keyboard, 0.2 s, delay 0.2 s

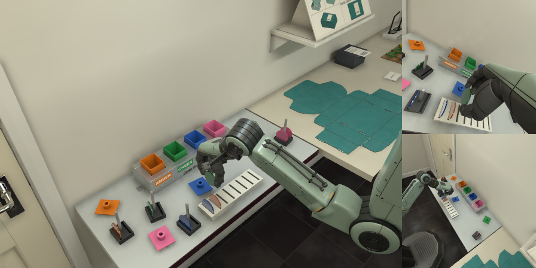R 7 714 702, 0 100 1, -47 -1 88, 41, tips 19 26 148, 31 90 150, 8 81 149, -13 51 68. Base. Camera 843, -2 62 79, 100 4 0

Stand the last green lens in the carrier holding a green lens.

> a48 f19 s8 e4 x15
